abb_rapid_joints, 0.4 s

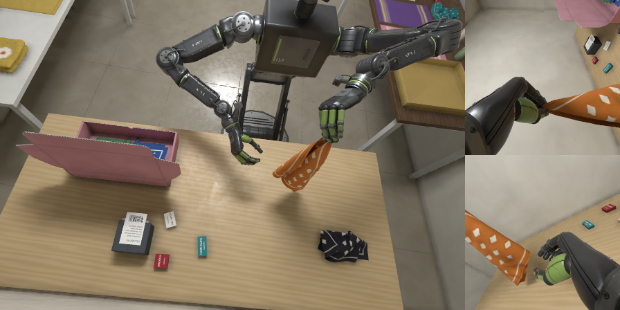R joints 53 62 -73 121 5 -24 144, 505 -107 207, 26 90 -34, 96 -28 1, 26, tips 15 26 125, 21 67 126, 4 67 125, -13 68 121, -28 70 109. L joints 140 33 -116 102 72 -28 9, 568 37 497, 82 4 -57, -23 93 -28, 0, tips 12 -38 125, 20 -50 125, 4 -48 126, -13 -47 122, -28 -49 109. Torso joints 428. Base. Camera 932 -258 1082, -43 6 -90, -8 99 10
T_ROB_R: MoveAbsJ [53.4,62.5,-72.8,120.7,5.1,-23.5,143.8], vmax, fine, tool0;
T_ROB_R: g_MoveTo 25.8;
T_ROB_R: Set_thumb [15.1,26.5,124.7];
T_ROB_R: Set_index [20.9,67.2,125.9];
T_ROB_R: Set_middle [3.9,67.3,125.1];
T_ROB_R: Set_ring [-13.0,67.9,121.5];
T_ROB_R: Set_little [-27.6,69.8,108.8];
T_ROB_L: MoveAbsJ [140.2,32.8,-116.0,102.4,71.7,-28.3,9.2], vmax, fine, tool0;
T_ROB_L: g_MoveTo 0.0;
T_ROB_L: Set_thumb [12.4,-38.1,124.9];
T_ROB_L: Set_index [19.6,-49.9,125.4];
T_ROB_L: Set_middle [4.5,-47.7,125.8];
T_ROB_L: Set_ring [-12.7,-47.0,122.0];
T_ROB_L: Set_little [-27.7,-49.4,108.8];
Set_torso [427.7];
Set_base [0.0,0.0,0.0];

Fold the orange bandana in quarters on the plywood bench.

T_ROB_R: MoveAbsJ [53.4,62.5,-72.9,120.8,5.2,-23.5,143.7], vmax, fine, tool0;
T_ROB_R: g_MoveTo 25.7;
T_ROB_R: Set_thumb [15.0,25.8,124.9];
T_ROB_R: Set_index [21.0,67.9,125.6];
T_ROB_R: Set_middle [4.0,67.4,125.0];
T_ROB_R: Set_ring [-12.9,67.1,121.7];
T_ROB_L: MoveAbsJ [142.3,31.8,-120.1,101.8,77.3,-22.5,-9.9], vmax, fine, tool0;
T_ROB_L: Set_thumb [16.3,-57.8,117.6];
T_ROB_L: Set_index [19.4,-39.0,120.9];
T_ROB_L: Set_middle [4.8,-43.0,123.5];
T_ROB_L: Set_little [-27.6,-50.0,108.8];
